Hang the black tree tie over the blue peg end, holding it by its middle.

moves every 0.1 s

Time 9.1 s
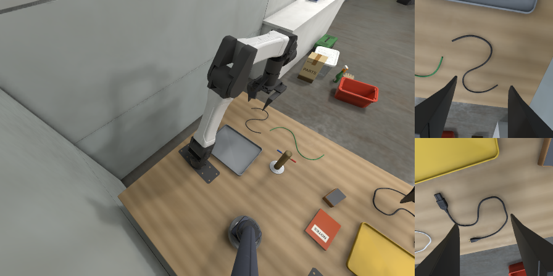C557 R656630273498600499433499574075 L556630381500600499433501574075

L500500500500500500485
L502502500500503500500
L504505501500508500475
L510513503500518500500
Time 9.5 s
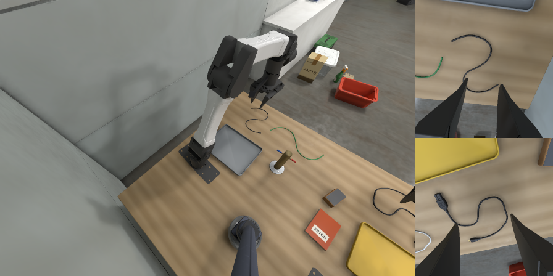C557 R656630273498600499433499574075 L556630381500600499436501577045

L517523503500531500484
L522532503500540500500
L522537503500544500500
L518538503500543501500
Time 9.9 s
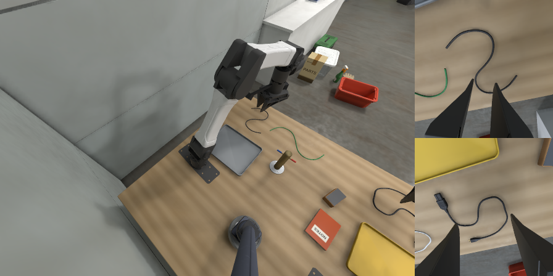C557 R656630273498600499433499574075 L563640383501600500476501597029

L514537502500540501500
L509531501500531501500
L505524500500521501500
L502516499500512501500
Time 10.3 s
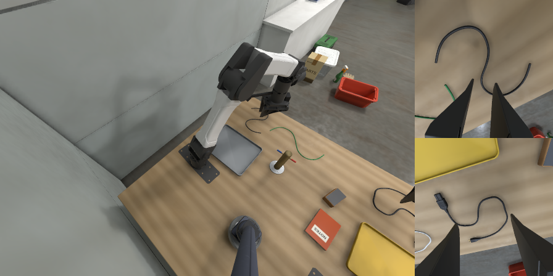C557 R656630273498600499433499574075 L566648384501600500510500600029

hold
hold
hold
L499508499
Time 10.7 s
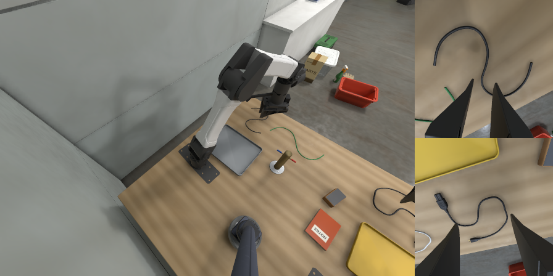C557 R656630273498600499433499574075 L566649383501600500512500599029

L497516500499503504500
L495525501498505507500
L495529501498505508500
L496528500498504506500
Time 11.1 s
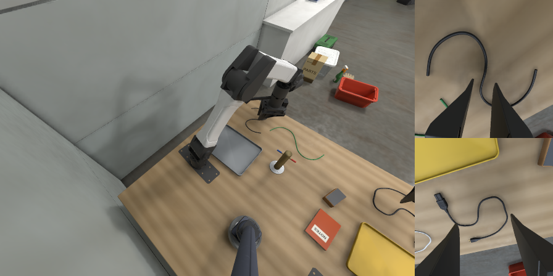C557 R656630273498600499433499574075 L565655384496600498516502599029

L497522499499503504500
L498516499
L499511499
hold
L498511499500501502471
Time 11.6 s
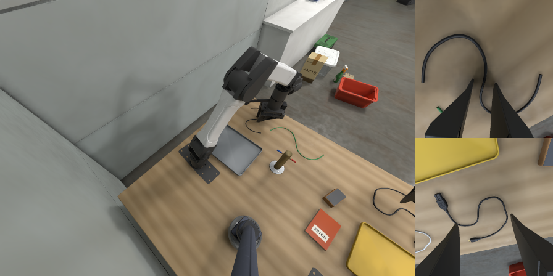C557 R656630273498600499433499574075 L565658384494600498517503599029

hold
hold
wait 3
L498505498
L498497496500501501500
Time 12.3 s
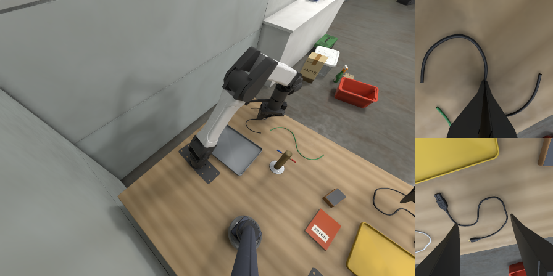C557 R656630273498600499433499574075 L565658384494600499517502599002

L497482494
L497465491501499500500
L499444490503493498500
L503429490505487495500
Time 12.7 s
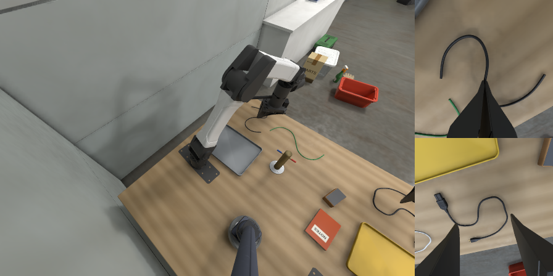C557 R656630273498600499433499574075 L564648381493600498513503599002

L504424487506483493500
L501427481506481492500
L498437468505481492500
L495448455504480491500
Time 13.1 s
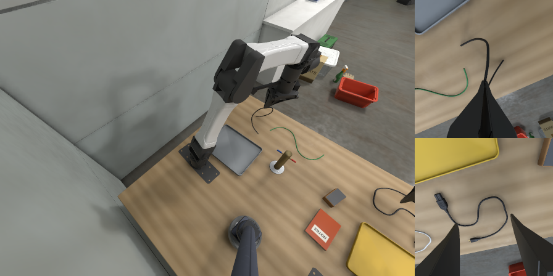C557 R656630273498600499433499574075 L564626374501600503491497600001

L494463443502481493500
L492478434500480495500
L490491428497480499500
L490499427496480502500
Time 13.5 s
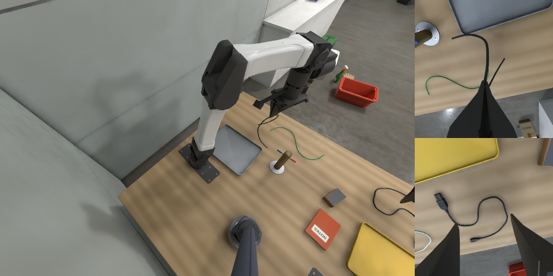C557 R656630273498600499433499574075 L563619352506600504468498595001

L493501434496483502500
L495501443497486502500
L496500457498491502500
L498499470
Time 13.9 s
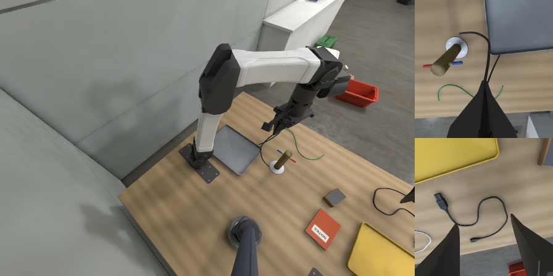C557 R656630273498600499433499574075 L562620335503600502455500589001

L498499482
hold
hold
hold
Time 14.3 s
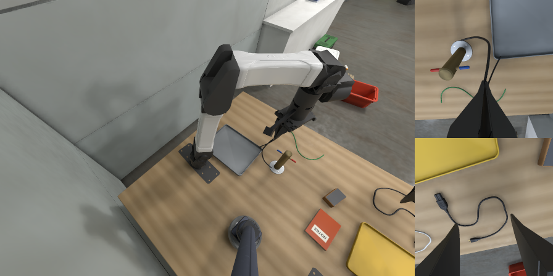C557 R656630273498600499433499574075 L562620332503600502454500589001

hold
hold
hold
L506501492500500501500
